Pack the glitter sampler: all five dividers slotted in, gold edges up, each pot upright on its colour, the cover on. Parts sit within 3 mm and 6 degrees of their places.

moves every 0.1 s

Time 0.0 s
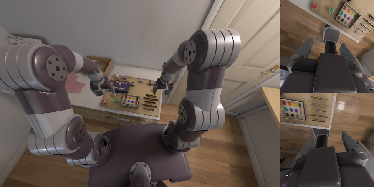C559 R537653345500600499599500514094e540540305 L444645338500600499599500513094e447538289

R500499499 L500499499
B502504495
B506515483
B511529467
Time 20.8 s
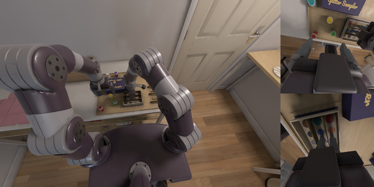C559 R485680353500600500488500599019e507565322 L444645338500600499599500513094e447538289

R503478498
R516475495
R531477492
R544484489
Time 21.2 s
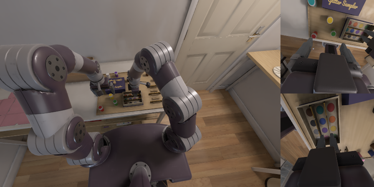C559 R492671352499600500488500599019e513557318 L444645338500600499599500513094e448538289

R552490488
R556494486500500499500
R557497486
R556500486
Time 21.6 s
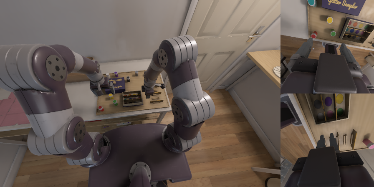C559 R517668346499600501488499599019e526550315 L444645338500600499599500513094e447538289

R553502487
R543505489
R529509492
R515512495
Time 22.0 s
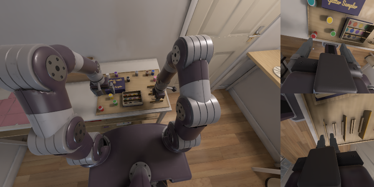C559 R531671342499600500488500599019e536549315 L444645338500600499599500513094e447538290

R505512497
R501507499
hold
hold
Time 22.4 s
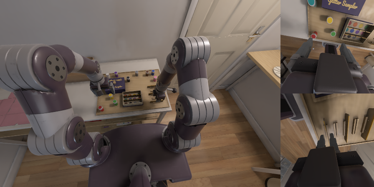C559 R533674342499600500488500599019e536551318 L444645338500600499599500513094e447538289

R500510498500500499500 L496494500500502500500
R500521498 L489490501500505500500
R499520499 L475494504500510500500
R500512499500500500481 L463500507500515501500
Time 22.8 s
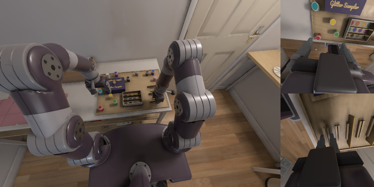C559 R532681341500600499488501599019e535556322 L436643340501600499600500502094e445538289

R500505499 L461505507501515501500
R500499499 L465508505501514501500
R499489499 L474507503501511501500
R496478499500503500500 L484505502500507501500
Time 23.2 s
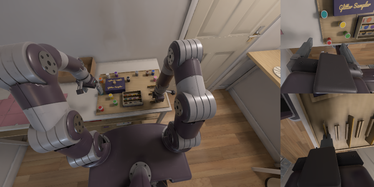C559 R533680341500600500488500599001e535556322 L425645342500600500599500485094e439540293

R481474501500517501500 L493502500
R465475502500531502500
R453480505500538503500
R448485505501540503500
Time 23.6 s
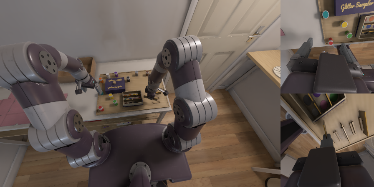C559 R520670343499600501526500597001e529550315 L423646343500600500598500482094e438541294

R445489505501540503500
R444491505501541503500
R445494504501541503500
R446496505501540503500
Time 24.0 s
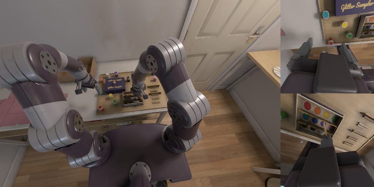C559 R497667346498600504576499565001e518550312 L423646343500600500598500482094e438541294

R449498505502539503500
R455500504502536503500
R468502502502528502500
R481504501501519502500
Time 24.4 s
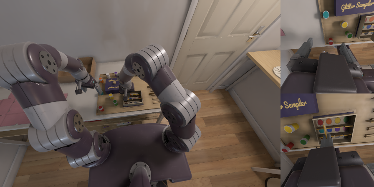C559 R478667348500600508599499517001e508554311 L423646343500600500598500482094e439541294

R491505500501509501500
R498505500
R501504500500500501500
R501503499
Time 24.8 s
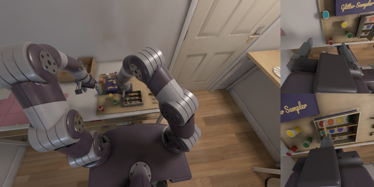C559 R476669348499600508599500512001e505557312 L423646343500600500598500482094e438541294

R501502499
hold
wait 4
L502498499
hold
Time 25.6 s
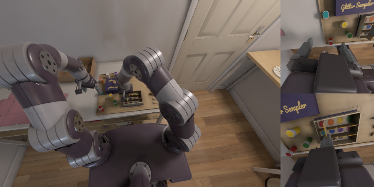C559 R476670348499600508599500512001e505557312 L423646343500600500598500482094e439541294

hold
hold
R503502499
R503505499
R503506499
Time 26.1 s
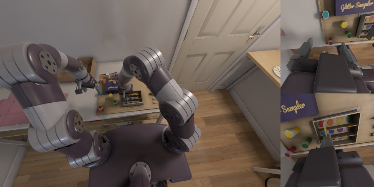C559 R477671348499600508599500512001e505557313 L423646343500600500598500482094e439541294

R502506499
R501504497
R501503495
R501505496498500500500
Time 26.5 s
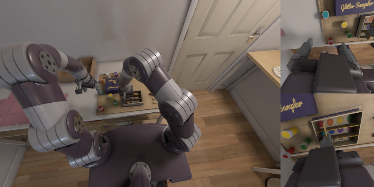C559 R477673347499600508599500512001e504559313 L423646343500600500598500482094e439541294

R501509498496500500500
R501514500494500499500
R501516501495500499500
R501513500497500500500
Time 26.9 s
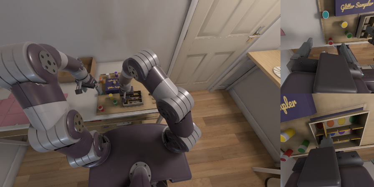C559 R477679347500600501599500512001e503563317 L423646343500600500598500482094e439541294

R501508500499500500500
hold
R501501499
hold
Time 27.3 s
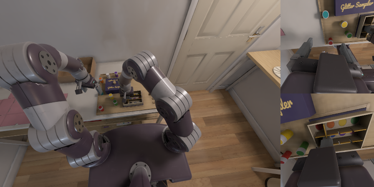C559 R477681348500600500599500512001e502565319 L423646343500600500598500482094e439541294

hold
R501499500 L501499499
hold
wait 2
R501499499500500500518
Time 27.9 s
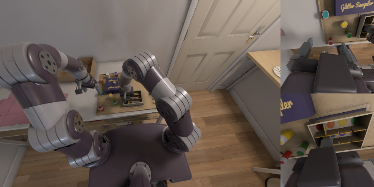C559 R477681348500600500599500512001e502565319 L423646343500600500598500482094e439541294

hold
hold
hold
R501496499
R501486499
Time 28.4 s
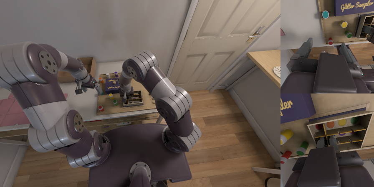C559 R477680348500600500599500512019e502565318 L423646343500600500598500482094e439541294

R505479500500495500500
R517477503501483500500
R531480506500472500500
R542486509500465500500
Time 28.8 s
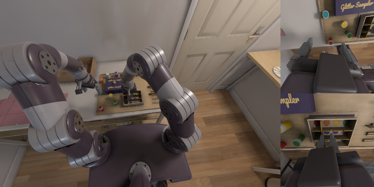C559 R484671349500600500594500534019e509558316 L423646343500600500598500482094e439541294

R549491511500462500500
R553494512500461499500
R554496512501460499500
R554498511501460499500
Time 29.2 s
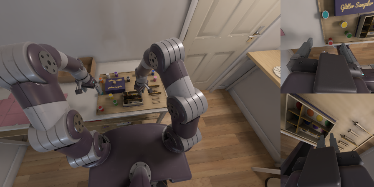C559 R502669353499600500566501575019e522553318 L423646343500600500598500482094e438541294

R553500511501460498500
R551502511500460498500
R546503510500463499500
R535506507501470499500
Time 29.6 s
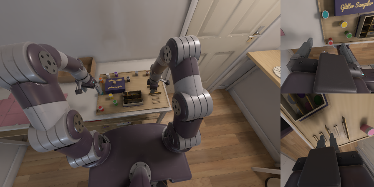C559 R526669359499600499507501600019e533553322 L423646343500600500598500482094e438541294

R522509504501479499500
R510512501
R503511500500497499500
hold
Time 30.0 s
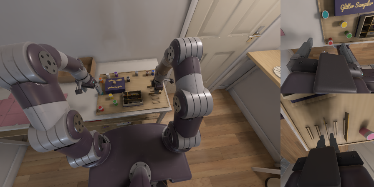C559 R531674360499600500488500599019e536556325 L423646343500600500598500482094e438541294

hold
hold
R498505499
R496512498501500500500
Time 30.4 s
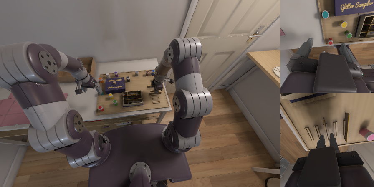C559 R531675360500600500488500599019e536557326 L423646343500600500598500482094e438541294

R497516499
R499516499
R501511499
R501505499500500500481
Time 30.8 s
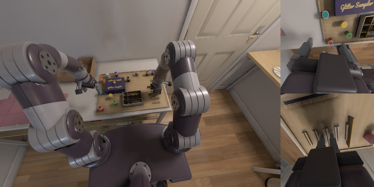C559 R530681360500600500487500599019e535561329 L423646343500600500598500482094e438541294

R500502499
R500500499
hold
R500498500
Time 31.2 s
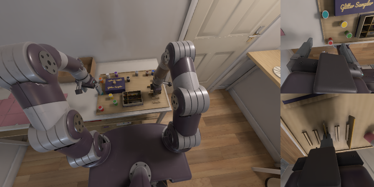C559 R530682360500600500487500599001e535562329 L423646343500600500598500482094e438541294

R499489499500501500500
R497479499501504500500
R485474496501517501500
R472474492500531502500
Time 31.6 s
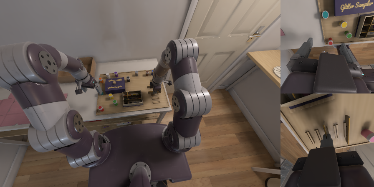C559 R528675359500600501498499600001e533557325 L423646343500600500598500482094e438541294

R464479490500537503500
R460485490501539503500
R458489490501540503500
R457492489500540503500
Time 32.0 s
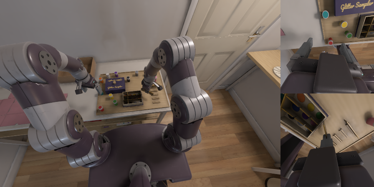C559 R514669356498600503546499589001e526552318 L423646343500600500598500482094e438541294

R457494488501540503500
R458496489501539503500
R460498490501538503500
R464500490501537502500
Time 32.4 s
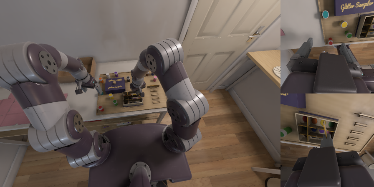C559 R494666352498600507591499543001e516552314 L423646343500600500598500482094e439541294

R474502492501529501500
R484503495501520501500
R493505498501510501500
R498506499
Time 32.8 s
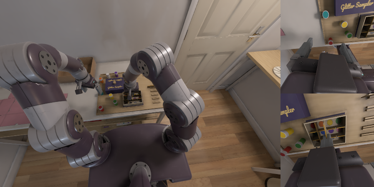C559 R486668350500600509599499512001e511554313 L423646343500600500598500482094e439541294

R500504499500500501500
R501502499
R501502499
hold
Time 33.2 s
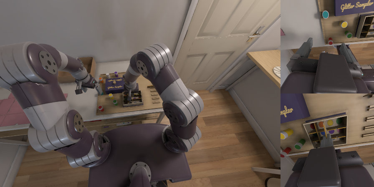C559 R486670350499600509599500512001e510555313 L423646343500600500598500482094e439541294

hold
hold
R501502498
R501504498
R501506498
